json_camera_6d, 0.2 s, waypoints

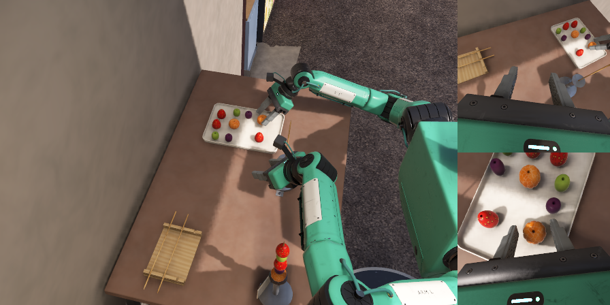R 123 -131 1708, -61 63 47, -25 -72 64, 53. L 97 43 1255, -50 0 86, 75 -49 44, 53. Base. Camera 1228, 0 -66 -75
{"right": {"position": [0.123, -0.131, 1.708], "rotation": [-0.751, -0.273, -0.602, -0.252, -0.724, 0.642], "gripper": 0.053}, "left": {"position": [0.097, 0.043, 1.255], "rotation": [-0.424, -0.871, -0.251, 0.753, -0.492, 0.438], "gripper": 0.053}, "base": [0.000, 0.000, 0.000]}

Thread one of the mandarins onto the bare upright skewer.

{"right": {"position": [0.123, -0.125, 1.715], "rotation": [-0.751, -0.272, -0.602, -0.252, -0.725, 0.642], "gripper": 0.053}, "left": {"position": [0.097, 0.044, 1.255], "rotation": [-0.424, -0.870, -0.251, 0.753, -0.492, 0.438], "gripper": 0.053}, "base": [0.000, 0.000, 0.000]}
